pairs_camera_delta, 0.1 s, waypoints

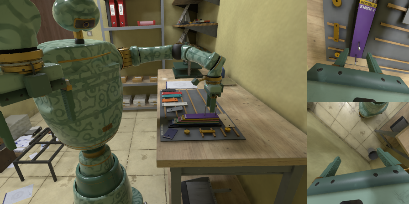R -223 51 362, 5 92 40, 56 -35 75, 110. L 270 24 838, 4 91 40, 4 -40 91, 54. Base. Camera 463, -5 -92 -40

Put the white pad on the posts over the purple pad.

R: position x=-1 y=+0 z=+0 | L: position x=-3 y=-22 z=-4 rotation rx=+0.3 ry=-0.6 rz=-0.4 | base forward=+0 left=+0 turn_left=+0.0
